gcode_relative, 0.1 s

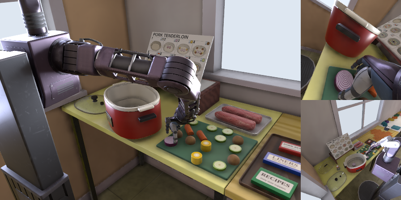R 339 -313 47, -11 9 -99, 61 79 0, 47, tips 13 -1 104, 13 80 106, 5 36 62, -9 34 55, -18 33 50. Base. Camera -389 -758 628, 73 54 -43, 56 -82 -8

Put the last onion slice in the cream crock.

G91 G1 X0.0 Y-0.1 Z-6.2 A0.0 B0.0 C0.0 S46.5
